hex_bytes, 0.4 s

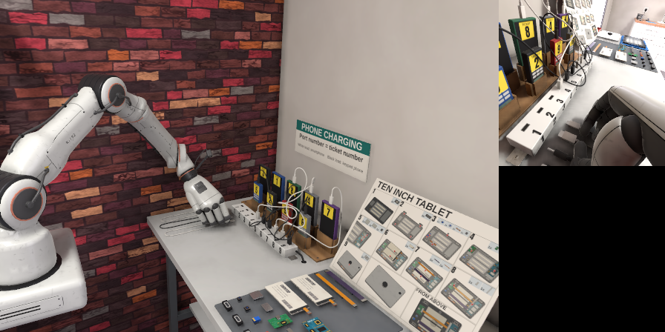R -82 658 1317, 32 91 26, 52 6 -85, 2, tips 24 50 155, 26 83 157, 9 62 106, -14 57 94, -31 56 85. Base. Camera 662, 1 32 95, 100 -3 0

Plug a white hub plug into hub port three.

7E4801856800800800FD3800800800800800800800800800800800800800800800800800800
